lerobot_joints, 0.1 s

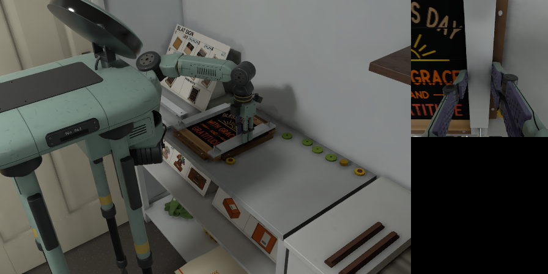R joints -60 109 75 121 66 92 -64, 609 -33 47, 0 0 -100, 0 -100 0, 35. Torso joints 571. Base. Camera -187 -972 848, 46 70 -55, 81 -58 -5
{"j1.pos": -60.4, "j2.pos": 109.5, "j3.pos": 75.4, "j4.pos": 121.4, "j5.pos": 65.8, "j6.pos": 91.7, "j7.pos": -63.7, "grip.pos": 30, "t1.pos": 570.7, "forward.pos": 0.0, "left.pos": 0.0, "turn_left.pos": 0.0}

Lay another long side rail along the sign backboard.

{"j1.pos": -60.6, "j2.pos": 109.3, "j3.pos": 75.7, "j4.pos": 121.9, "j5.pos": 66.4, "j6.pos": 91.2, "j7.pos": -64.0, "grip.pos": 23, "t1.pos": 570.7, "forward.pos": 0.0, "left.pos": 0.0, "turn_left.pos": 0.0}
